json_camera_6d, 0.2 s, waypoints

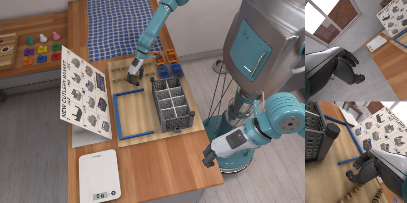R -83 -116 1260, 5 56 83, -71 60 -36, 29, tips 15 25 124, 21 69 125, 4 69 125. L 186 152 652, 5 56 83, 94 -30 15, 40, tips 15 -19 124, 21 -74 125, 4 -74 125. Base. Camera 1027, -5 -56 -83
{"right": {"position": [-0.083, -0.116, 1.260], "rotation": [0.702, 0.569, -0.428, -0.711, 0.602, -0.364], "gripper": 0.029, "thumb": [0.015, 0.025, 0.124], "index": [0.021, 0.069, 0.125], "middle": [0.004, 0.069, 0.125]}, "left": {"position": [0.186, 0.152, 0.652], "rotation": [-0.326, -0.775, 0.541, 0.944, -0.296, 0.145], "gripper": 0.040, "thumb": [0.015, -0.019, 0.124], "index": [0.021, -0.074, 0.125], "middle": [0.004, -0.074, 0.125]}, "base": [0.000, 0.000, 0.000]}

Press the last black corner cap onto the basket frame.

{"right": {"position": [-0.083, -0.114, 1.264], "rotation": [0.701, 0.571, -0.427, -0.711, 0.601, -0.365], "gripper": 0.029, "thumb": [0.015, 0.025, 0.124], "index": [0.021, 0.068, 0.125], "middle": [0.004, 0.069, 0.125]}, "left": {"position": [0.186, 0.152, 0.652], "rotation": [-0.326, -0.775, 0.541, 0.944, -0.296, 0.145], "gripper": 0.040, "thumb": [0.015, -0.019, 0.124], "index": [0.021, -0.074, 0.125], "middle": [0.004, -0.074, 0.125]}, "base": [0.000, 0.000, 0.000]}
